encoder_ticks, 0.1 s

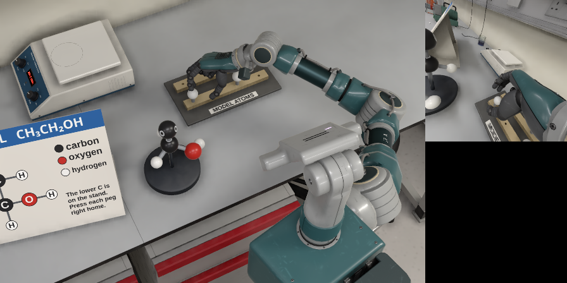R joints 52 51 -44 90 85 -53 -2, 629 -165 129, 6 37 -93, 85 46 24, 43, tips 15 18 124, 24 75 125, 6 76 125, -10 40 66, -22 39 59. Torso joints 741. Camera -275 477 1528, 45 -33 -83, -61 -79 -1
2636,2624,1553,3073,3015,1440,2024,43,15,18,124,24,75,125,6,76,125,-10,40,66,-22,39,59,741

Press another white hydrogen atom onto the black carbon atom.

2600,2643,1560,3109,2975,1550,1925,43,15,18,124,24,75,125,6,75,125,-10,40,65,-21,39,59,741
